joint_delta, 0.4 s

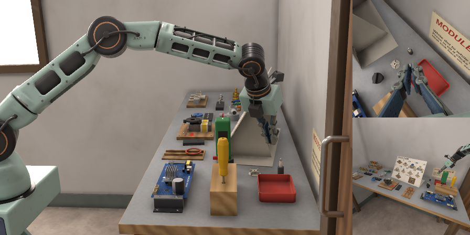R joints -24 49 -17 60 42 58 113, 699 298 156, 21 45 -87, 89 -45 -2, 4. Torso joints 285. Base. Camera 619 -867 556, -16 95 -28, 99 15 -5

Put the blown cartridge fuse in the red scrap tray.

R517549508493516451489496 B500500500
